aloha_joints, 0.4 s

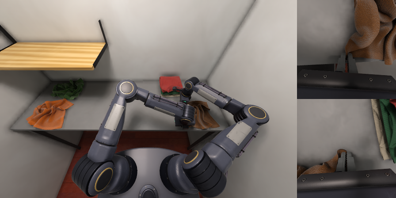R joints 50 67 75 93 -78 83 -41, 505 -250 816, 0 10 -99, 98 -18 -2, 3. L joints -23 80 56 91 -84 67 107, 321 -238 821, 14 -21 -97, -4 -98 21, 5. Torso joints 461. Base. Head 0 52. Camera 48 -2 1468, 61 0 -79, 0 -100 0
[-0.396, 1.388, 0.981, 1.596, -1.469, 1.161, 1.875, 0.05, 0.867, 1.171, 1.300, 1.617, -1.368, 1.454, -0.712, 0.03, 0.461, 0.000, 0.000, 0.000, 0.000, 0.908]

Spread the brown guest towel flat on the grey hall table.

[-0.285, 1.273, 1.039, 1.732, -1.420, 1.190, 1.860, 0.06, 0.830, 1.121, 1.341, 1.655, -1.344, 1.484, -0.572, 0.01, 0.460, 0.000, 0.000, 0.000, 0.002, 0.906]
